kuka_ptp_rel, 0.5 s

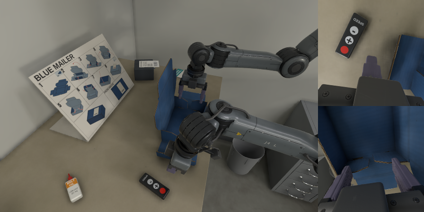R joints 29 -10 -14 70 -11 -99 -63, 567 -58 76, 1 1 -100, 100 2 1, 85. L joints 18 -3 0 83 58 -86 -55, 552 292 48, 24 1 -97, 5 -100 0, 0. Torso joints 539. Base. Camera 499 599 582, 24 -71 -66, -94 -33 2

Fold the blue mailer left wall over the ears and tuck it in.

L: PTP_REL {A1 0.09, A2 -6.68, A3 2.52, A4 -4.52, A5 -1.70, A6 8.34, A7 0.29}
